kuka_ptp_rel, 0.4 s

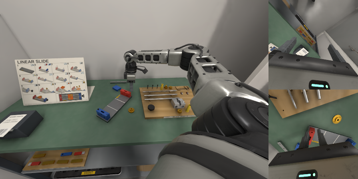R joints 102 61 -108 84 -83 83 154, 482 -386 97, 0 1 -100, -73 68 1, 28. L joints -35 134 52 96 125 -93 38, 420 262 301, 0 0 -100, 0 100 0, 110. Torso joints 438. Base. Head -43 36. Camera 104 -60 447, 59 -55 -59, -68 -73 0

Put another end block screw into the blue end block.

R: PTP_REL {A1 -1.32, A2 4.73, A3 1.07, A4 -12.39, A5 -0.28, A6 1.18, A7 -7.01}
L: PTP_REL {A1 0.04, A2 0.00, A3 0.01, A4 0.05, A5 0.01, A6 -0.01, A7 0.05}
